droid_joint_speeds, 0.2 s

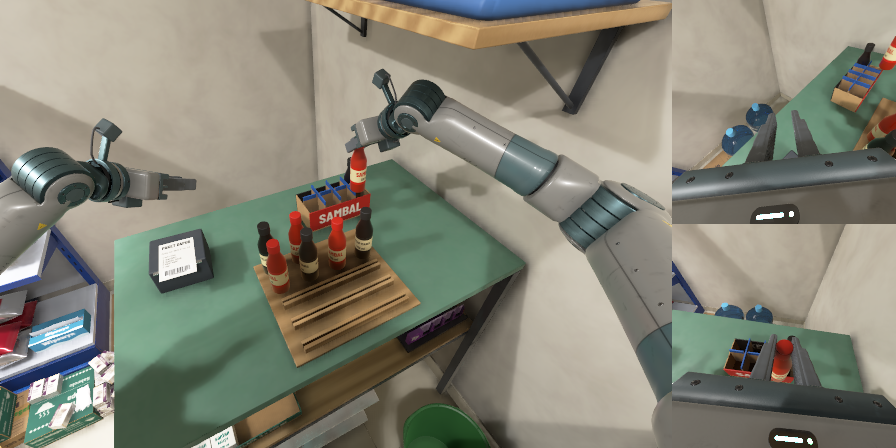R joints 75 31 -64 91 -129 64 33, 844 -113 1087, 71 31 -64, 40 -92 0, 25. L joints 49 52 -37 113 -130 65 27, 738 288 1066, 77 -29 -57, -34 -94 1, 27. Torso joints 729. Base. Head -5 42. Camera 140 -6 1461, 74 -6 -67, -8 -100 0

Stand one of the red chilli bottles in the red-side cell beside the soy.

[0.02, -0.08, 0.01, -0.31, 0.09, -0.13, -0.22, 0.99, 0.00, 0.00, 0.00, 0.01, 0.00, 0.00, 0.00, 0.79, 0.000, 0.000, 0.000, 0.00, 0.00, 0.00]
